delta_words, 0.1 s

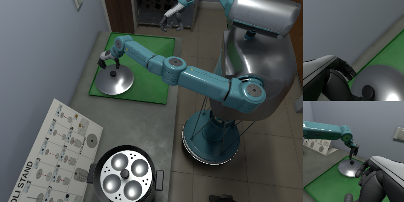R 87 730 851, 2 84 -55, -100 0 -3, 29, tips 17 17 107, 16 77 108, 6 44 74. L -242 866 746, 0 100 0, 99 0 -16, 56, tips 15 -11 124, 21 -82 126, 4 -82 125. Base. Camera 989, -2 86 52, 100 2 0

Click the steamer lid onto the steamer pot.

Rt500500500i500500500m500500499 L down 11 close 1t500500500i500500500m500500500 B500500500
